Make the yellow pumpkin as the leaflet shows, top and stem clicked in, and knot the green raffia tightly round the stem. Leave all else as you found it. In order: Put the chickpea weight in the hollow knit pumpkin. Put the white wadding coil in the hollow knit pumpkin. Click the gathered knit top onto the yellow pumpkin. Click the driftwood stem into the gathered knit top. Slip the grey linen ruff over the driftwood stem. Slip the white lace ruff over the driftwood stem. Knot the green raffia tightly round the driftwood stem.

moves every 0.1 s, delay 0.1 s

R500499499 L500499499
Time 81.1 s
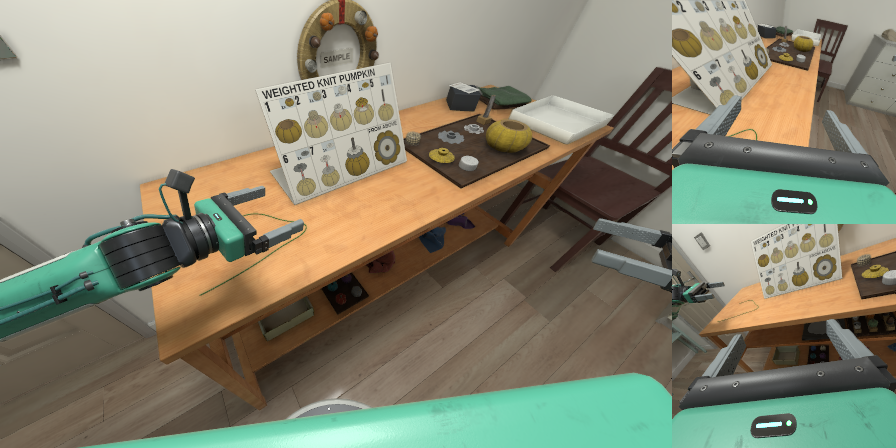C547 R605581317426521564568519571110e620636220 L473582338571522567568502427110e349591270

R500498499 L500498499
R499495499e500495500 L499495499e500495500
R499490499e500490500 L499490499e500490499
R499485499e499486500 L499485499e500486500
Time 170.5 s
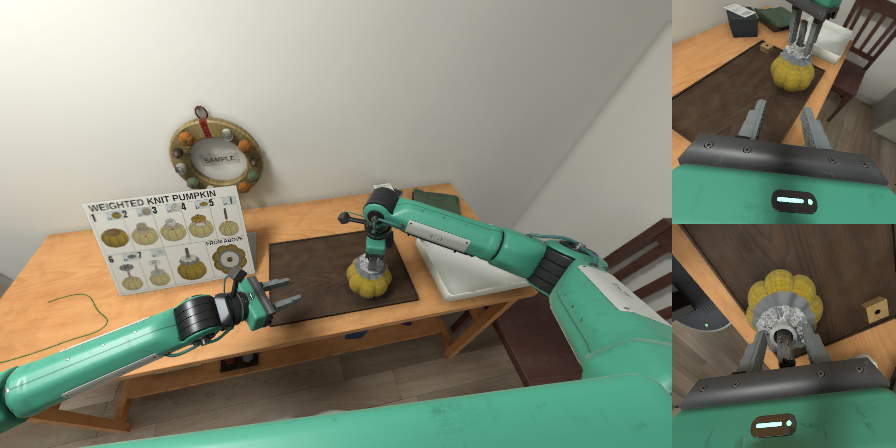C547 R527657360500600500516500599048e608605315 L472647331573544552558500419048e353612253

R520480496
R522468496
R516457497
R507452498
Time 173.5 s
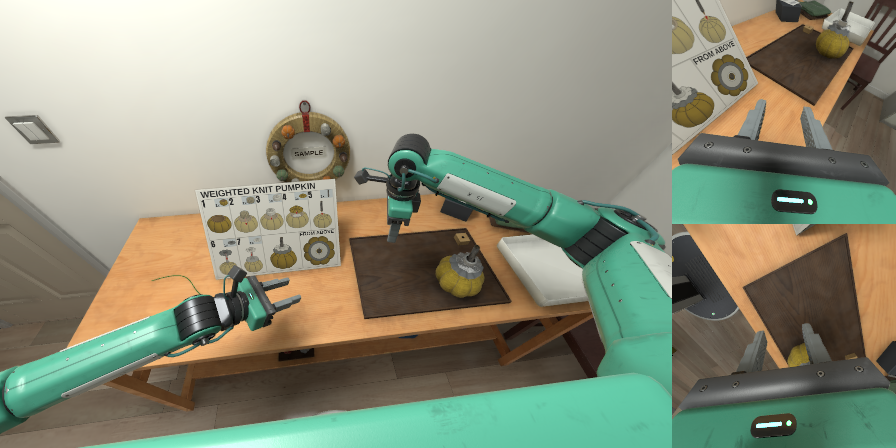C547 R535624359500600500516500599048e616587318 L472646331573544552558500419048e353612253

B502573513
B502573512
B501572512
B501570512
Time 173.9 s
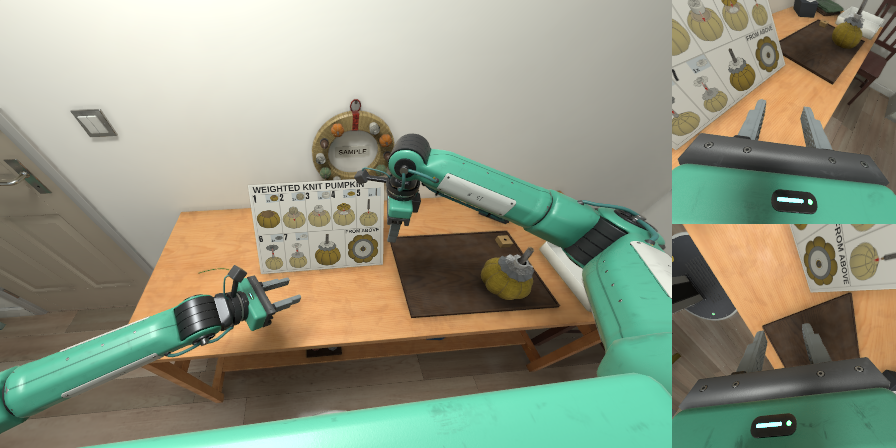C547 R535624359500600500516500599048e616587318 L472647331573544552558500419048e353611252

B501568512
B502565511
B502561510
B501556509
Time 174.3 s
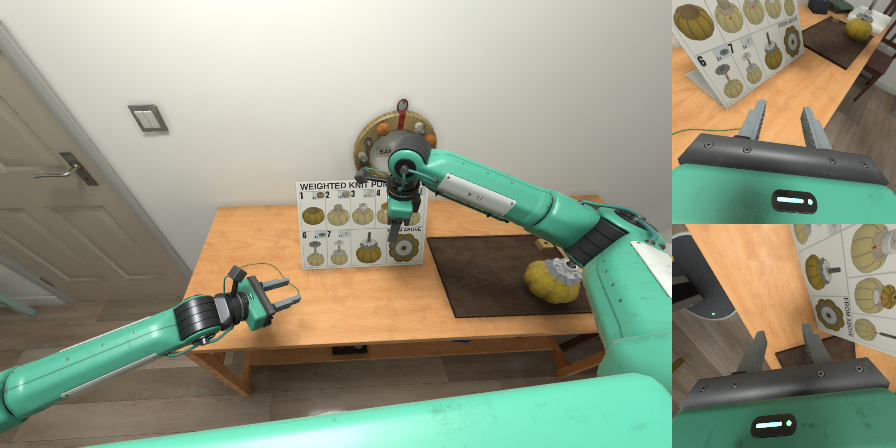C547 R535624359500600500516500599048e617587318 L472647331573544552558500419048e354612253

B501551508
B501546508
B501541507
B501534506
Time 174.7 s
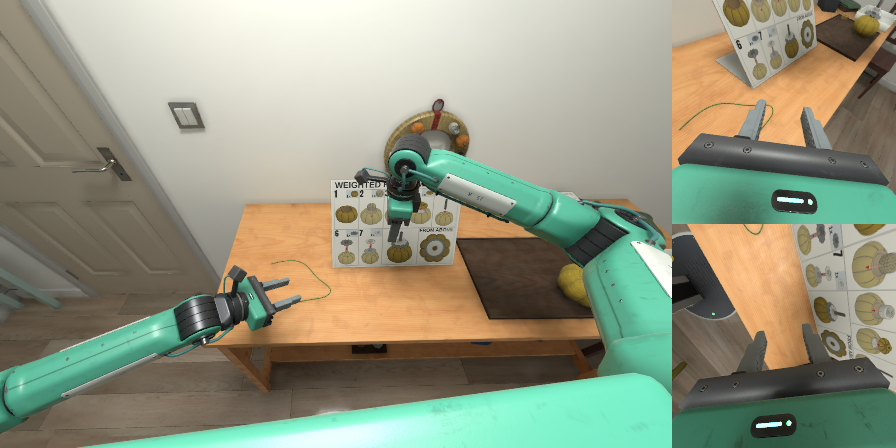C547 R536624359500600500516500599048e617587318 L472647331573544552558500419048e354612253

B501528505
B500521504
B500514502
hold
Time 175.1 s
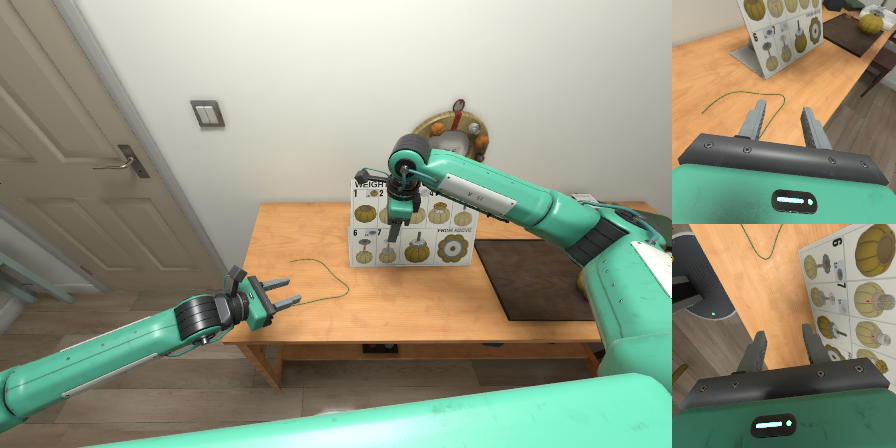C547 R536624359500600500516500599048e617587318 L472647331573544552558500419048e354612253

hold
hold
hold
hold
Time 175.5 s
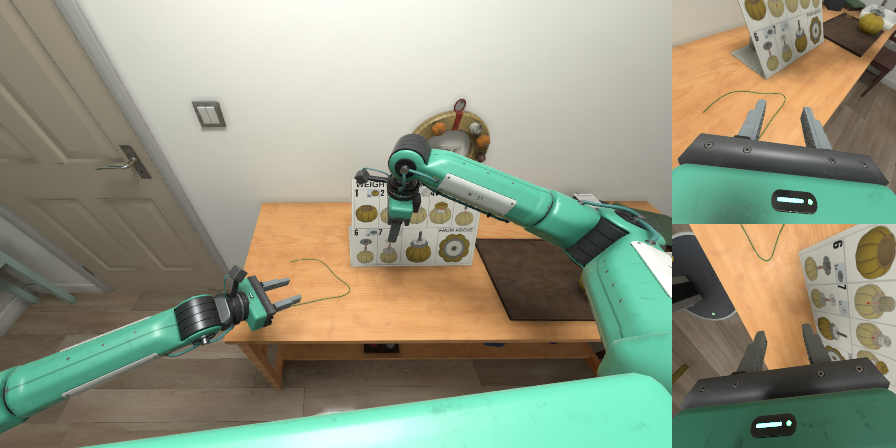C547 R535624359500600500516500599048e616587318 L472646331573544552558500419048e353612253

hold
Le503506497
L501499499e507515489
Le511521484
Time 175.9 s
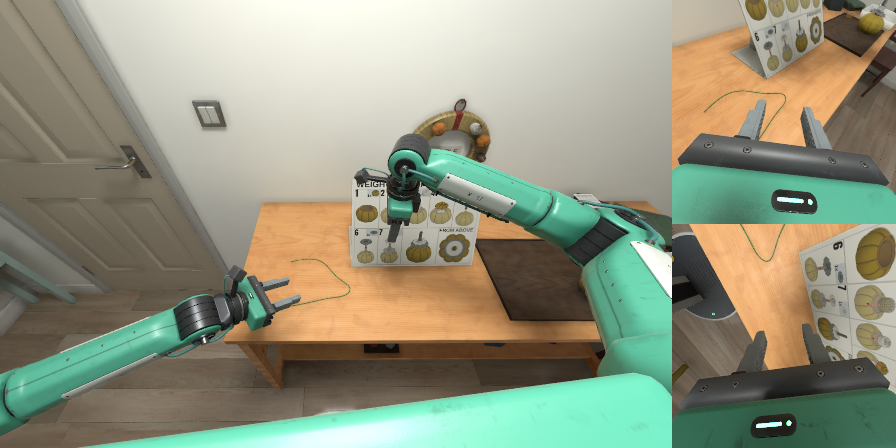C547 R535624359500600500516500599048e616587318 L472646331573544552558500419048e354614250

Le513523482
L501500499e515525481
Le518527480
L501499499e521528479
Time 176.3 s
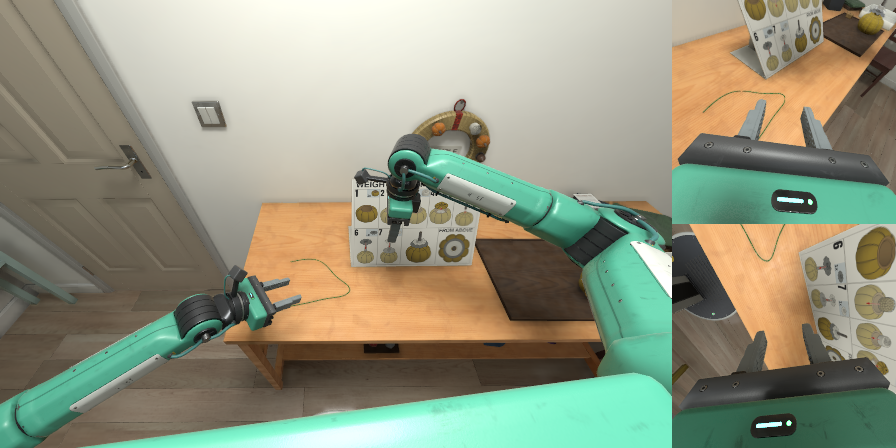C547 R535624359500600500516500599048e616587318 L472647331573544552558500419048e361625242

Le525529478
L501499499e529530478
L501499499e534531478
Le532526481
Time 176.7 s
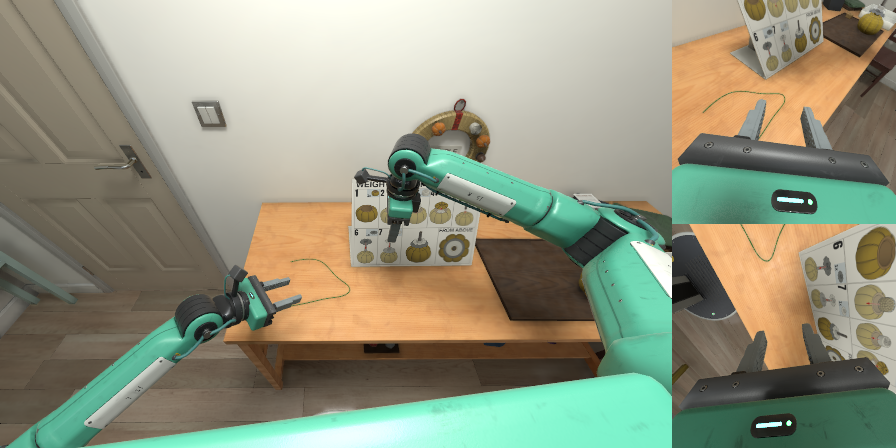C547 R535624359500600500516500599048e616587318 L472646331573544552558500419048e372637232

Le520515490
hold
hold
hold
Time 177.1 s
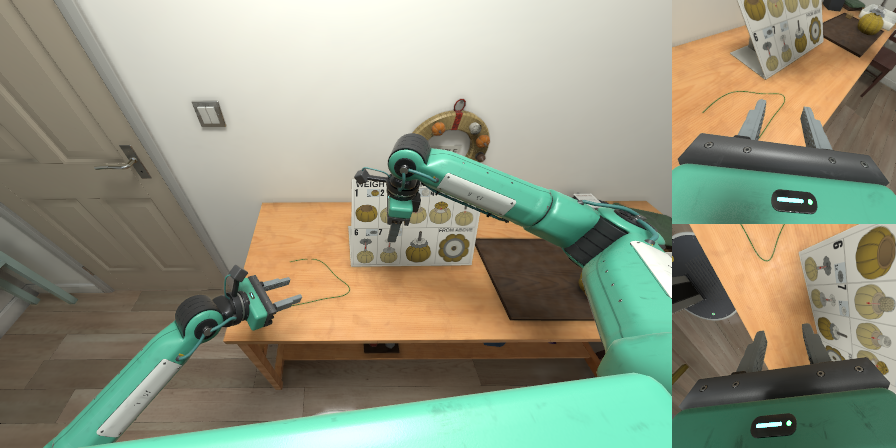C547 R535624359500600500516500599048e616587318 L472646331573544553558500419048e377641229

hold
R497501497500500502466 L500502503499501502484
R492504496500500506500 L500506507498502505500
R485509494501499511500 L499512515496503509500
R479513492501499515500 L497518521494504513500
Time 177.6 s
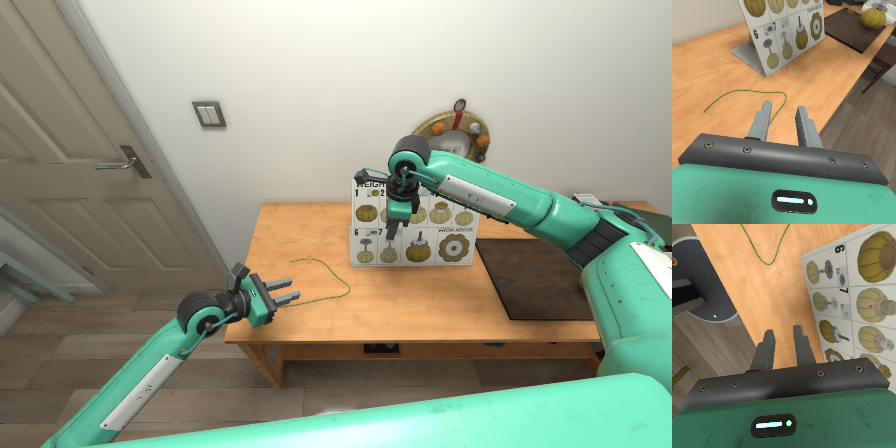C547 R534625358496600500516500599015e616589318 L472648333572547551557501418032e377641232

R476515491501499518500 L496521525493505515500
R474515490501499519500 L495522525493506516500
R474514490502499519500 L495521525493506517500
R474514489502499519500 L495521525492505517500
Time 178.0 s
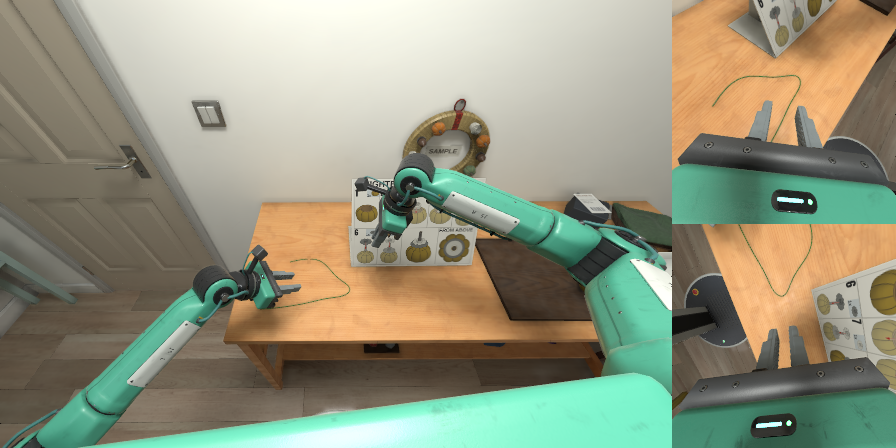C547 R522632355469595502514502599014e620598310 L471658344562568539549504413032e380639253

R474514489501499519500 L494521526492505516500
R474514490501498519500 L494521526493505516500
R474513490502499519500 L493521526493505517500
R474513489502499519500 L493521526493505517500
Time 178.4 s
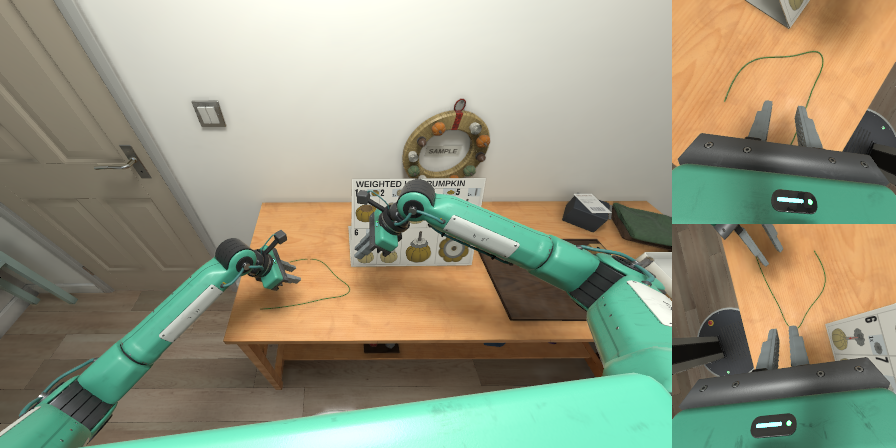C547 R512638351447585503511503599014e621605305 L469666354549583528542505409032e385637267

R474512489501499520500 L494520526492505516500
R474512490501499520500 L494519526492506516500
R475513490502499519500 L493519526493506516500
R476513490502499519500 L493519526493505516500
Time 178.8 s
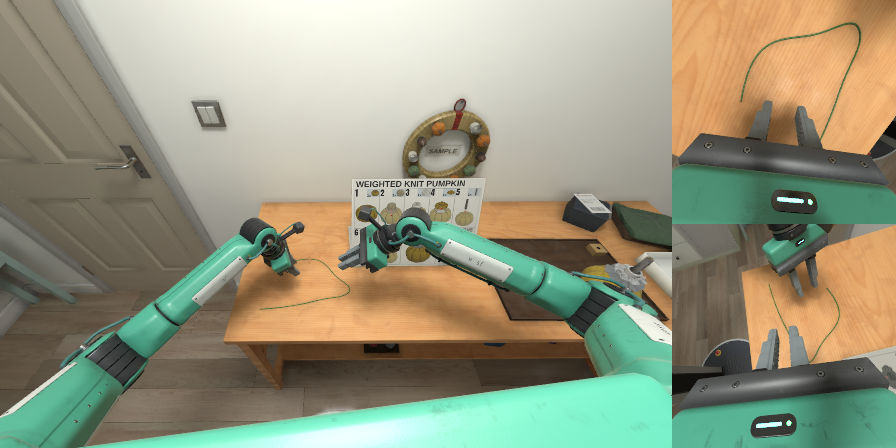C547 R500644347423564504508503600014e620618294 L466676367526596512532503405032e396630288

R476512489501499519500 L493518524493505516500
R475511490501499519500 L494515523494505515500
R475511490502499519500 L495511517496503511500
R476511489502499519500 L497506510498502507500
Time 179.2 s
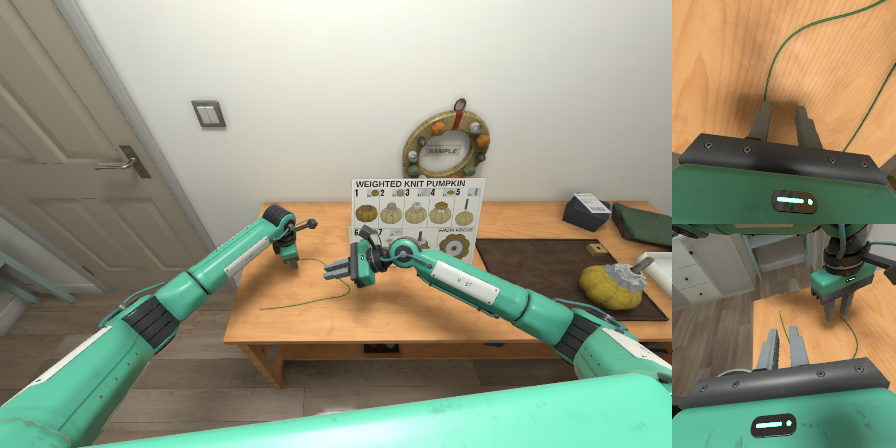C547 R489650343408540503505503600014e613630285 L464684378504600501524500403032e409623301

R476511489502499519500 L497502503
R476511489502499518500
R477511490501498517500 L499500499
R480509491501498516500
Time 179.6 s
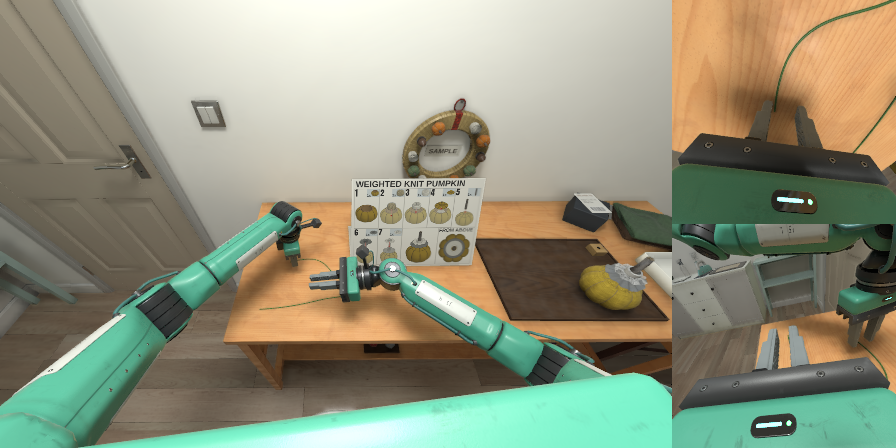C547 R480655339401513502502501600014e599645273 L463686380500600500523500403032e411622302

R485506493501499513500
R491504495501500508500
R496501497501501504500
R499500498
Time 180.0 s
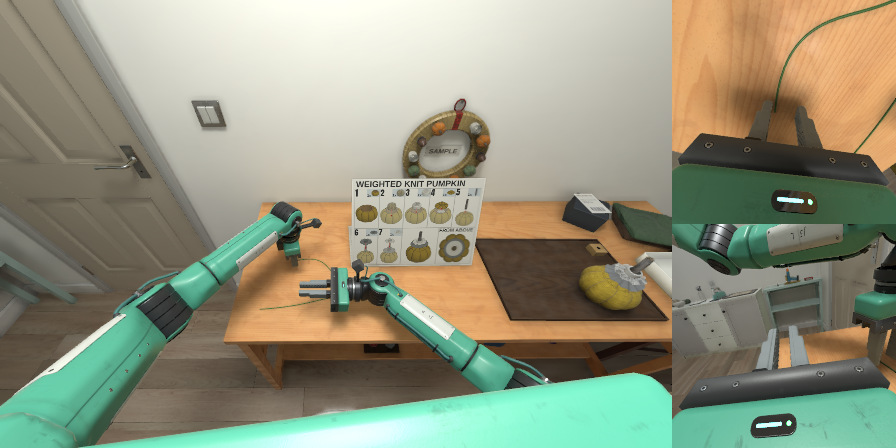C547 R474658337400497500500500600014e590651267 L464686380500600500523500403032e411622302

hold
hold
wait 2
R499499499 L499498499
hold
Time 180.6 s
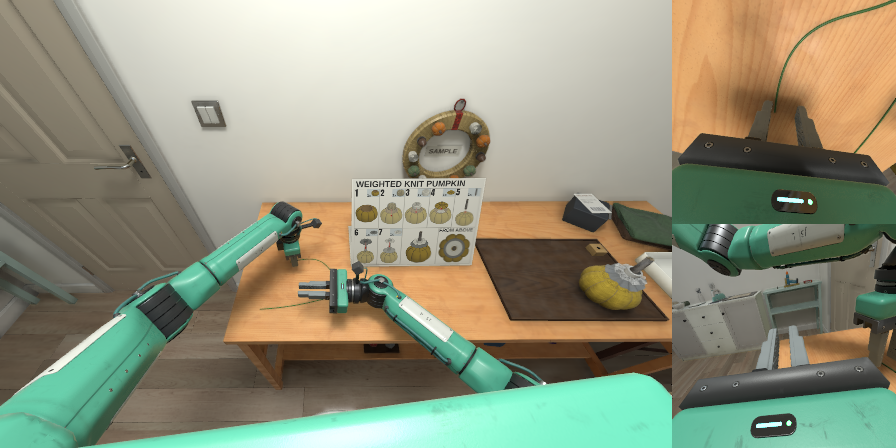C547 R474658337400496501501500600014e590651267 L463686380500600500523500403032e411622302

R499499499500499500500
hold
hold
L502499502
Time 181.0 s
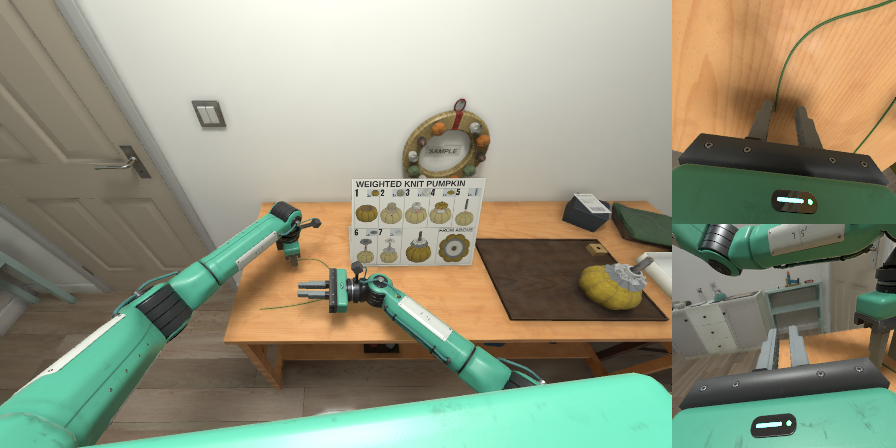C547 R474658337400496500500500600014e590651268 L463686380500600500523500403032e411622302

L505499505
L506499507
L506499506
hold
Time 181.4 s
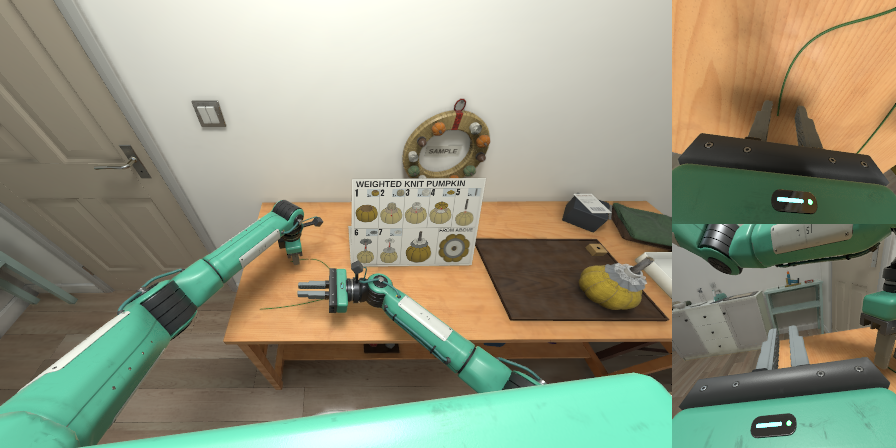C547 R474658337400496500500500600014e590651267 L465686382500600500523500403032e414621304

L501499500
hold
hold
L499505500500500500484
L499511500
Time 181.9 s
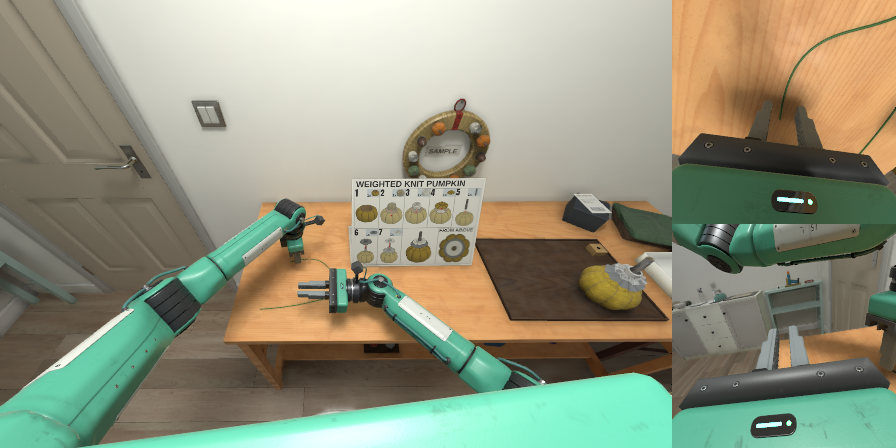C547 R474658337400496500500500600014e590651267 L466686383500600500523500403032e415621305

L500514500e511504499
L500513500
hold
L499503499
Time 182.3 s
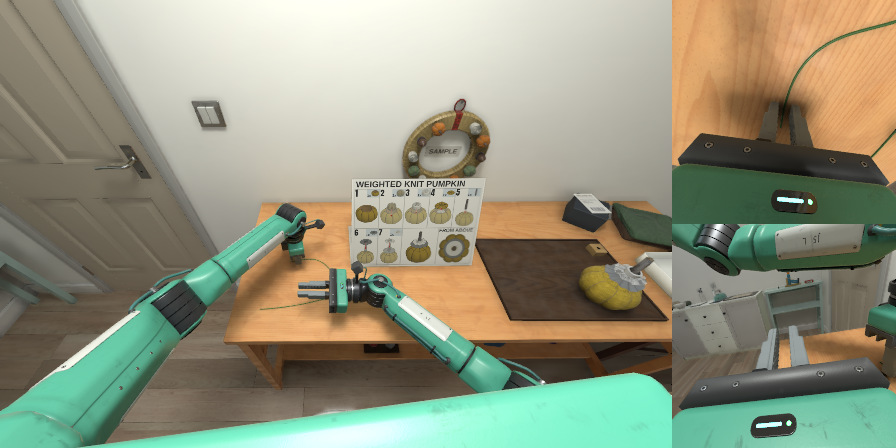C547 R474659337400496500500500600014e590651268 L466691384500600500523500403016e418622304

hold
hold
L499502499500500501484
L499501499
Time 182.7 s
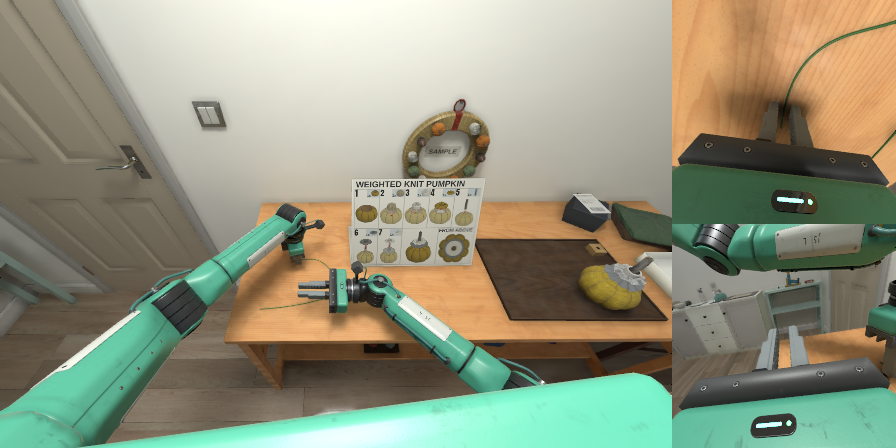C547 R474659337400496500500500600014e589651268 L466691384500600500523500403004e418622305

hold
hold
hold
L500496499500500497500
L501490498501501494500
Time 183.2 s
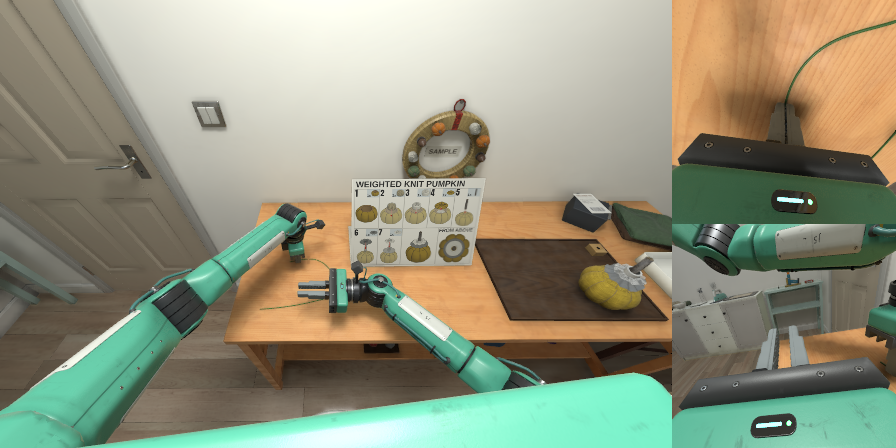C547 R474659337400496500500500600014e590651268 L466691384500600500523500403001e417622304

L502478496502502490500
L502469494502502486500
L503463494502503483500
L504462495502503482500
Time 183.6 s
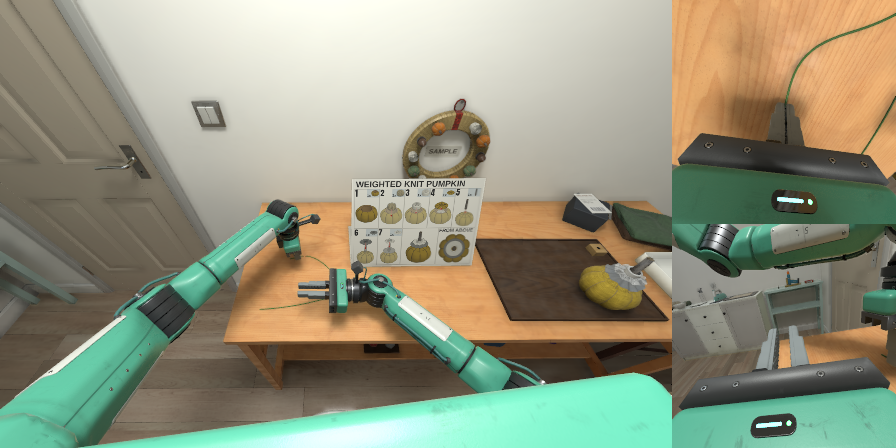C547 R474659337400496500500500600014e590651267 L467681382517599502520498402001e407623300

L505461495502503482500e484503490
L504461494502504482500e486504490
L504462492502504482500e487505489
L503464490502503482500
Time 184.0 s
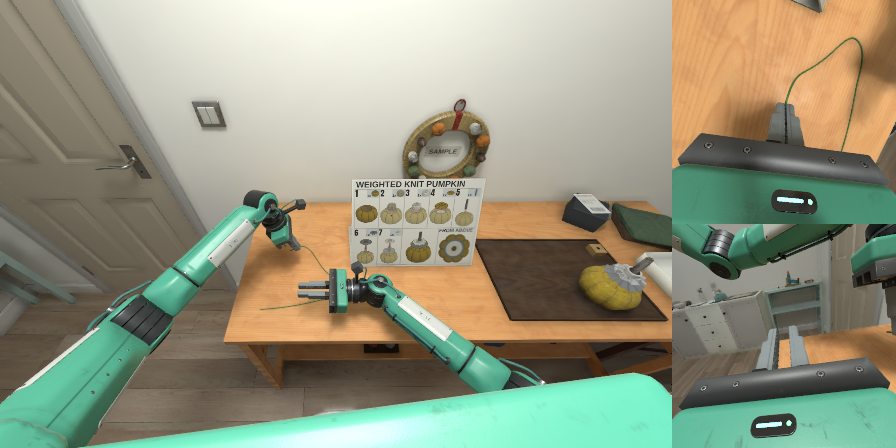C547 R474659337400496500500500600014e590651267 L468665380542590504514497401001e400625295

L503468486501503482500
L502472483502504482500
L503476479502504481500
L502479477502503481500
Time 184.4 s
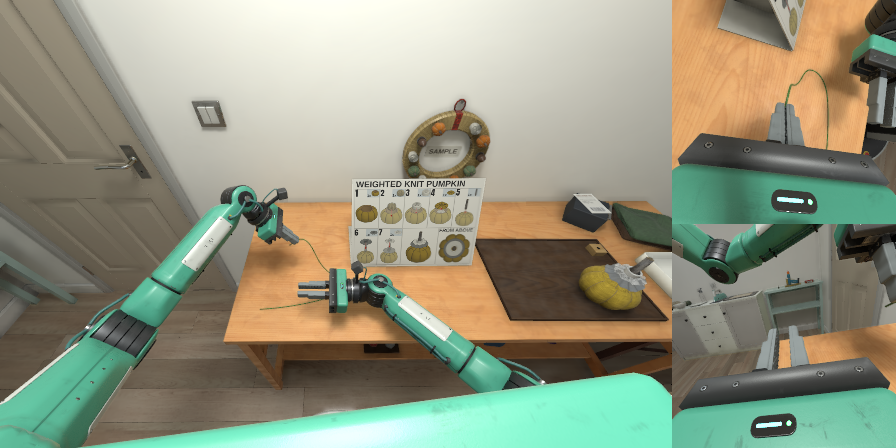C547 R474659337400496500500500600014e590651268 L469652374565576503508497400001e394629288

L501483473502503482500
R499500500 L500486470502504482500
R493501501 L500490468502504483500e497519469
R484503502 L499493469501503484500
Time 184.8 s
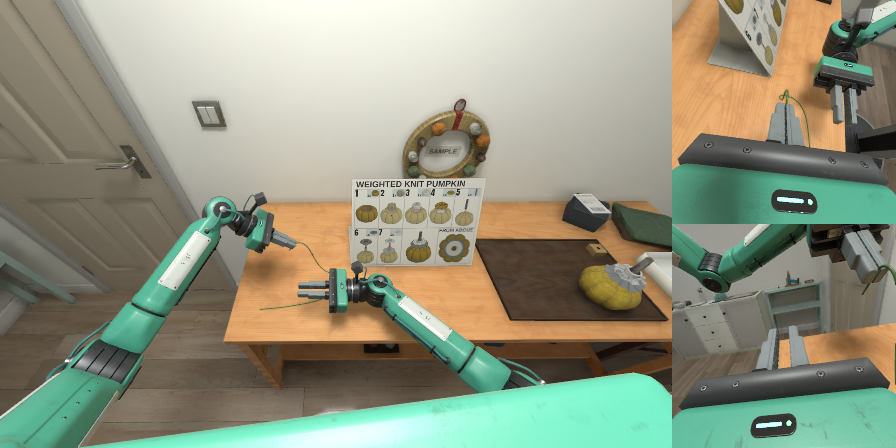C547 R473659338400496500500500600014e589651268 L469645363583556502503499400001e390636275

R471506504 L499496475501502488500
R462508505 L499498484501502492500
R466507504 L500499492
R478505503
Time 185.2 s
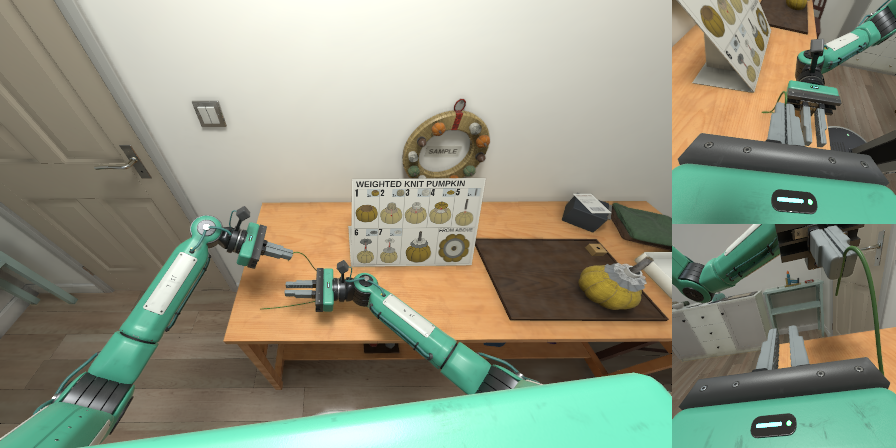C547 R461662340400496500500500600014e577653273 L468643354591542500500500400001e390640267

R490502501
hold
hold
hold
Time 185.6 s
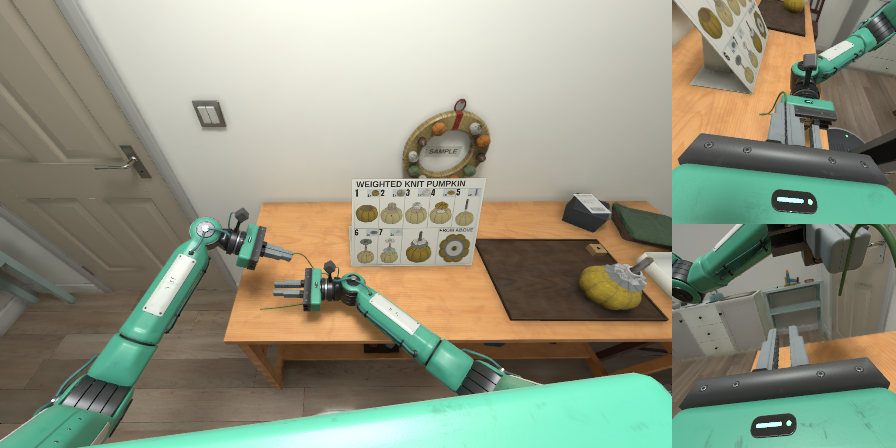C547 R456663341400496500500500600014e574653273 L468643354591542500499500400001e390640267

hold
hold
L501499499
R502499499 L502499499
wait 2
